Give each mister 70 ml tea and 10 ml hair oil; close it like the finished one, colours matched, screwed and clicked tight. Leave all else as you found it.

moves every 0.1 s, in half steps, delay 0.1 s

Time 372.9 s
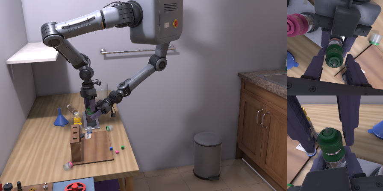C517 R409655656431537438433500574040e515590729 L411643659500600500576500435045e387527605

L500500500500388500500
L500502500500390500500
L500502500500390500500e506514487
L500500500500388500500
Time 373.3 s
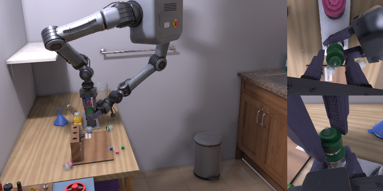C517 R409655656431538438433500574040e515589729 L411643658500600500599500514045e389531601

L500500500500388500500
L500500500500388500500
L500500500500390500500
L500500500500390500500e507512496
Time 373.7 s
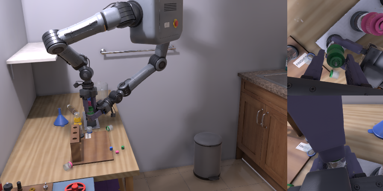C517 R409655656431538438433500574040e515589729 L411643658500600500545500589045e391536597

L500500500500388500500
L500500500500388500500
L502500499499394498500
L501500502500402500500
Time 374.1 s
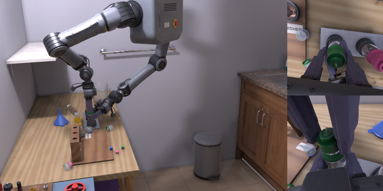C517 R409655656431538438433500574040e515589729 L411643658500600500463500593045e393539595

L498500501498418501500
L500500500500434500460e503504501
L500500500500458500460
L500500500500484500460
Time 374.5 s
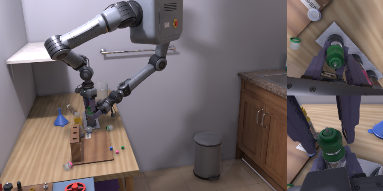C517 R409655656431537438433500574040e515589729 L411643659500600500420500561045e394540594

L500502500500496500460
L502500499500500500500
L502500499500516500500
L502502499499538498500
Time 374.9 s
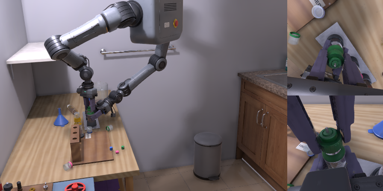C517 R409655656431537438433500574040e515589729 L411642659500600500416500554034e394540594

L500502500499560498500
L502502499500580500500
L502502499500594500500
L502502499500604500500e490484515
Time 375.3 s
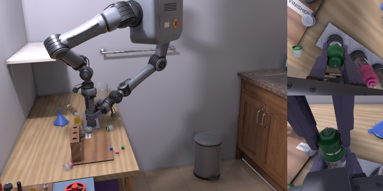C517 R409655656431537438433500574040e515589729 L411643659500600500455500589034e393539595

L502502499500610500500
L502502499500612500500
L502502499500612500500
L502502496500612500500
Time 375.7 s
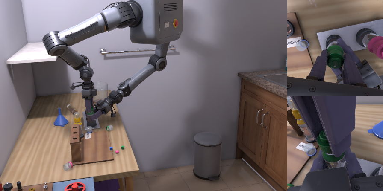C517 R409655656431538438433500574040e515589729 L411643659500600501525499597034e391536597

L502502496500612500500e491482517
L501502497498612501500
L501502497498612501500
L500502496500612500500
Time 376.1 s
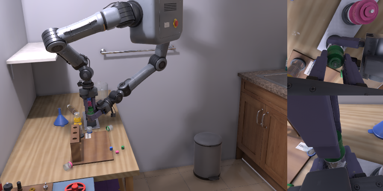C517 R409655656431538438433499574040e515589729 L411643659500600500590500545034e389532601

L500502496500610500500e491480517
L500502496500612500500
L500502496500612500500
L500502496500610500500
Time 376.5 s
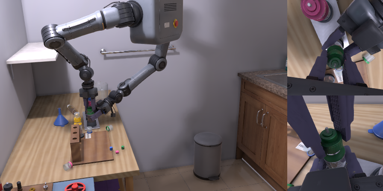C517 R409655656431538438433500574040e515589729 L411643659501600500588500452034e387527605

L499502498501606502500
L499502498500598500500e493480525
L499502498500584500500
L499502498500568500500
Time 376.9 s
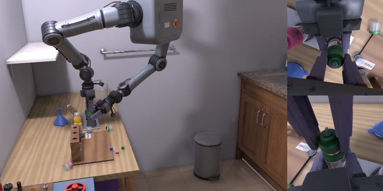C517 R409655656431538438433500574040e515589729 L411643659500600500537500407034e386524608

L499502498500542500500
L499502498500518500500
hold
hold
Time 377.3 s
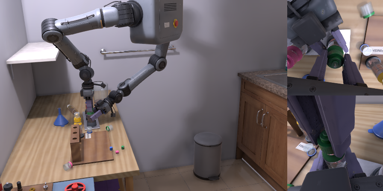C517 R409655656431538438433500574040e515589729 L411643659500600500503500400034e385522610

hold
hold
L499502498500498500511
hold
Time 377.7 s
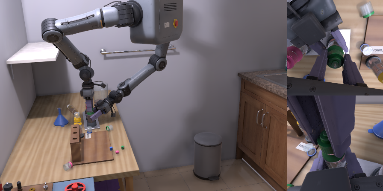C517 R409655656431538438433500574040e515589729 L411643659500600500503500400034e385522610

hold
hold
hold
hold
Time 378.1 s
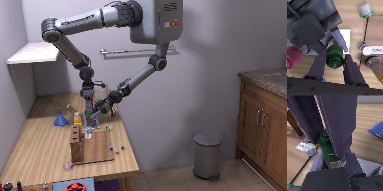C517 R409655656431537438433500574040e515589729 L411643658500600500503500400045e385522610

L498500501500490500500
L498498501500470500500
L501496502500446500500
L501498502500426500500
